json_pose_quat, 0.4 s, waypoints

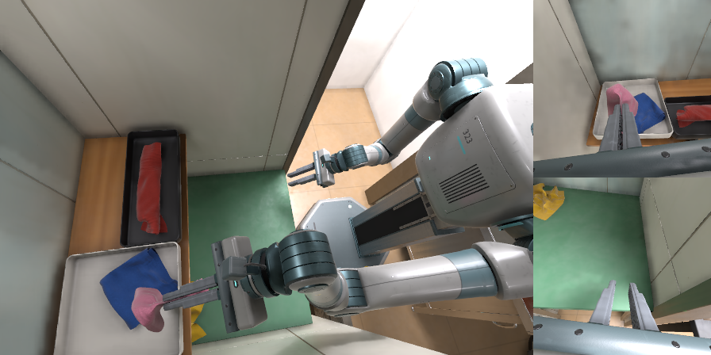R 465 -158 933, 67 -6 -74, -9 -100 0, 26. L 827 209 1330, 81 10 -58, 12 -99 0, 3. Base. Camera 723 210 1850, -16 -38 -91, -98 14 12
{"right": {"position": [0.465, -0.158, 0.933], "rotation": [0.014, 0.933, -0.042, 0.358], "gripper": 0.026}, "left": {"position": [0.827, 0.209, 1.330], "rotation": [0.028, -0.887, -0.055, -0.458], "gripper": 0.003}, "base": [0.000, 0.000, 0.000]}

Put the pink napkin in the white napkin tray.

{"right": {"position": [0.464, -0.158, 0.933]}, "left": {"position": [0.924, 0.242, 1.309], "rotation": [0.026, -0.916, -0.063, -0.395], "gripper": 0.004}}
